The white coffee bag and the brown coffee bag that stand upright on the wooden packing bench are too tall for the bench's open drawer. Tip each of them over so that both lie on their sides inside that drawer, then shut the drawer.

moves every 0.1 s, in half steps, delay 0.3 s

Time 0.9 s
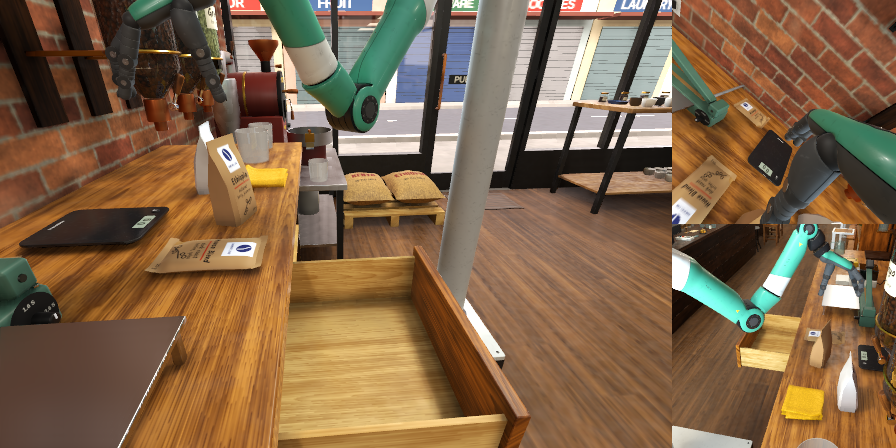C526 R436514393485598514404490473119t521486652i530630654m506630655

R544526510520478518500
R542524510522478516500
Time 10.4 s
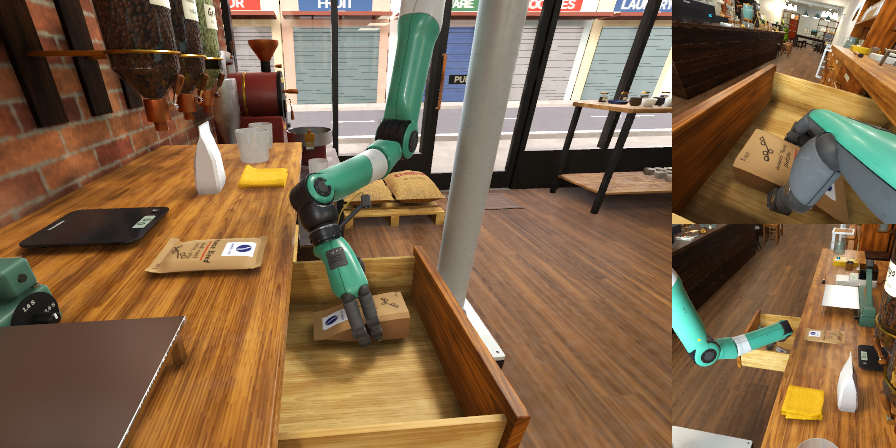C526 R514615371534594503508500400073t521511654i529604655m506604655

Rt500499500i500502500m500502500
Rt500496500i500506500m500506500
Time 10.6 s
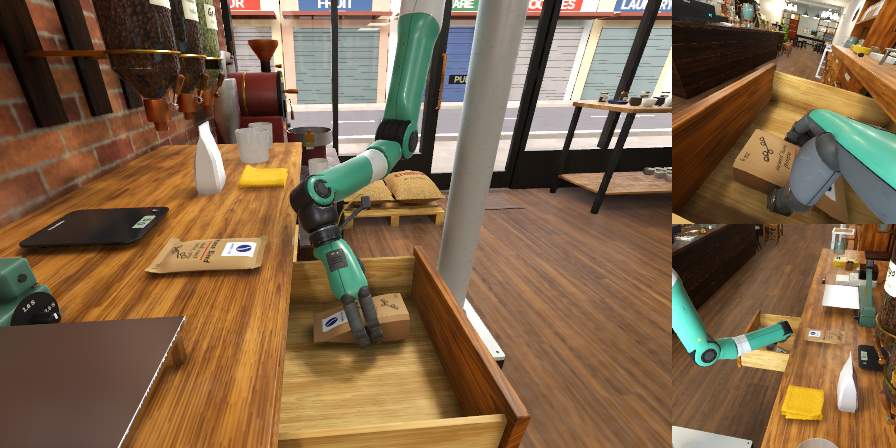C526 R514615371534594503508500400076t521509654i530605655m506605655

Rt500489500i500512500m500512500
Rt500483499i500515500m500515500
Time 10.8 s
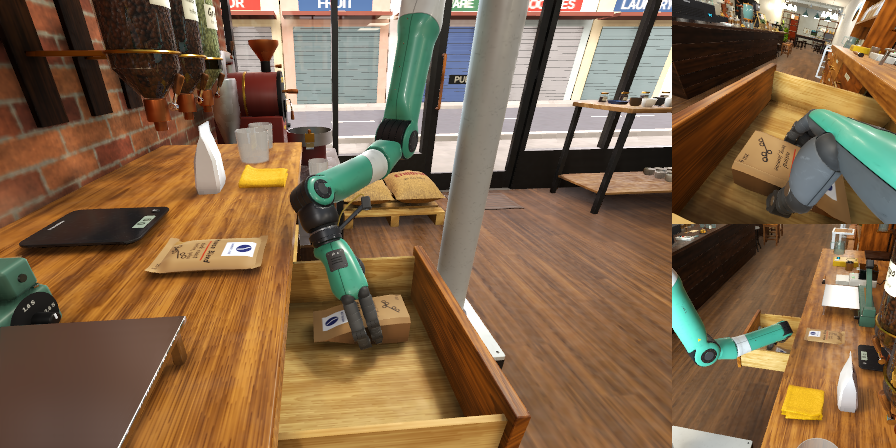C526 R514615371534594503508500400079t521508654i530606655m506607655

Rt500487499i500512500m500513499
Ri500507500
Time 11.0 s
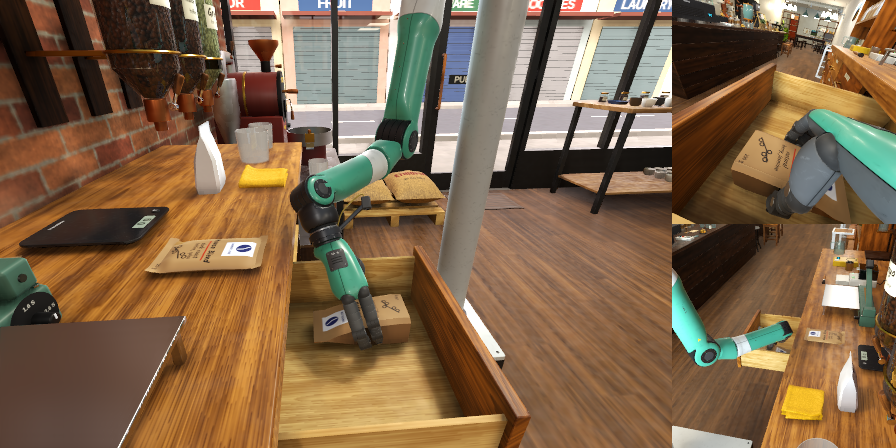C526 R514615371534594503508500400089t521503654i530613655m506613655

Rt500499500i500502500m500503500
hold
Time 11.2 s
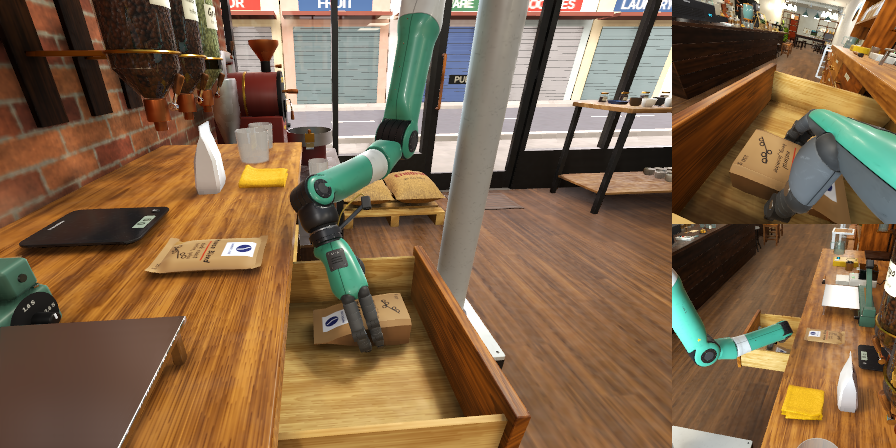C526 R514615371534594503508500400107t521493653i530621655m506621655

hold
hold
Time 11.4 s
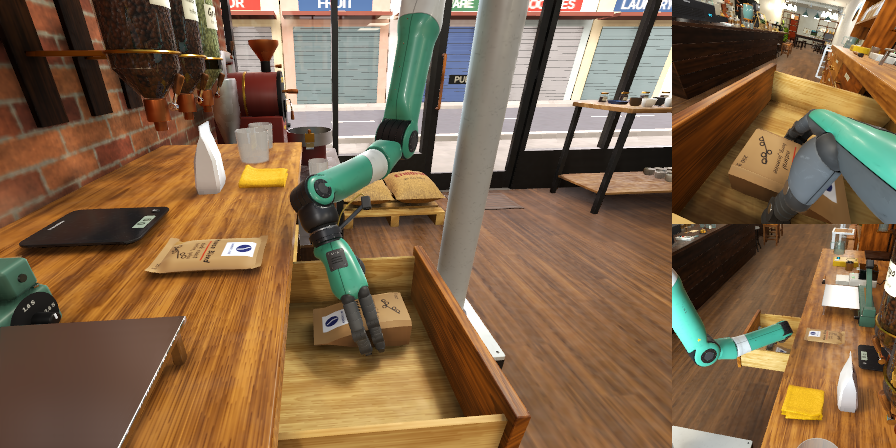C526 R514615371534594503508500400115t521490653i530626655m506625654

R496470498
R492440496
R486418490500500506500
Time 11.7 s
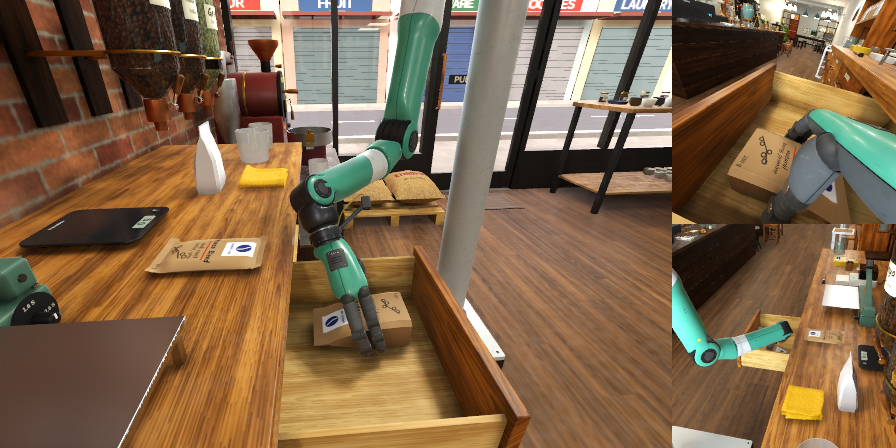C526 R514615371534594503508500400115t521490653i530625655m505626655

R480410482500498512500t500498500i500503500m500502500
R470406476500494516500t500496499i500505499m500505500
